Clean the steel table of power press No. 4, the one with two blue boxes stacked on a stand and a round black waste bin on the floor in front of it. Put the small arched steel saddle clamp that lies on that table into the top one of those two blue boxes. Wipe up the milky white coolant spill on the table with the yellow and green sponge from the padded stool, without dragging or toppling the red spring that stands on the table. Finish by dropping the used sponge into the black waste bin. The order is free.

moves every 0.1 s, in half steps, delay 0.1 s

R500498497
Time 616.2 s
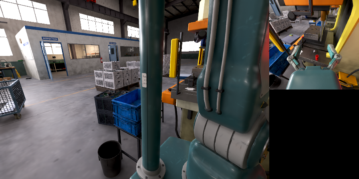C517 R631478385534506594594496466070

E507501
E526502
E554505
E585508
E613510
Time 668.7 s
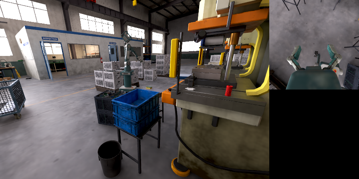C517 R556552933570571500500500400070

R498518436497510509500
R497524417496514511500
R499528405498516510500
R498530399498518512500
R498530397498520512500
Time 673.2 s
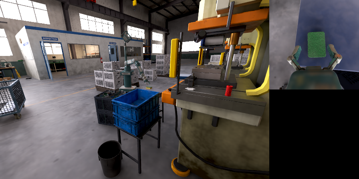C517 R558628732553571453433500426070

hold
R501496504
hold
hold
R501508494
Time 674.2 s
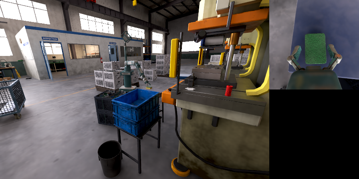C517 R560634729552571453433500425070

R502518498
R502520500
R502516498
R502516500
R500506500
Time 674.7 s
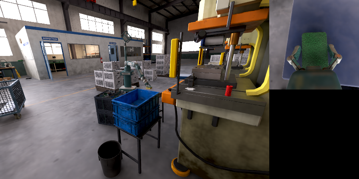C517 R561641727553570453433500425070

hold
hold
R498496502
R498496502500500500472
hold
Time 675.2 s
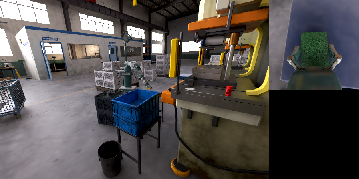C517 R561642727553570453433500425070

hold
hold
hold
R500502502500500500494
hold
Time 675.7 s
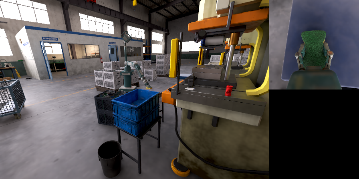C517 R561642727553570453433500425044

hold
R499498504500500500490
R499482504500500500490
R499462504502500500505
R501434504
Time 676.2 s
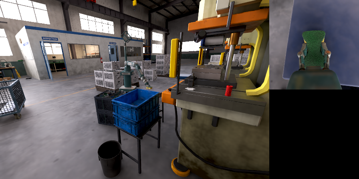C517 R561639727553570453433500426035

R499410504500500502500
R495400519502498502497
R492402538505496503500
R489410556507494503500
R485424573509492505496
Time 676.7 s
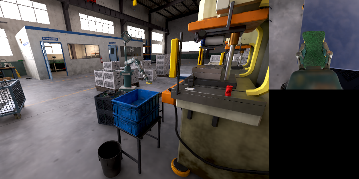C517 R560616732553573456435501424043

R483434586509490505509
R484438592509490505500
R484440592509490505500
R484442592507488505500
R482442592507488503500
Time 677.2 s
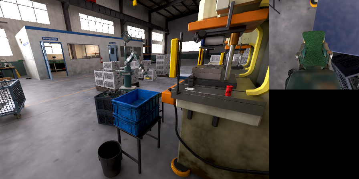C517 R556599754553578465441504419043

R482442592504490501500
R484442592504488501500
R484440592502488500500
R484440590502488500500
R484442590502488500500
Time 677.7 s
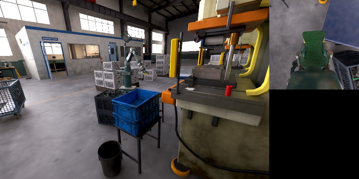C517 R552583779555579473450506414043

R484442590500486498500
R484440590497486496500
R484442590497486496500
R484440590497486496500
R485440587495484495500
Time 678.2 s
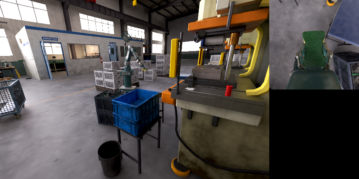C517 R548567803560577478461505408043

R485442585493484493500
R486446579493486493500
R488452569493488493500
R492464552495490495500
R493476533497492496500
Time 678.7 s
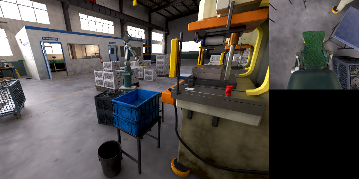C517 R544553823567572481472500404043

R497488517
hold
hold
hold
hold
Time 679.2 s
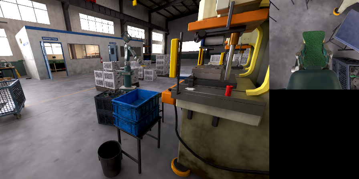C517 R544551827568571482475500403043

hold
R497498496
hold
R498498498
hold
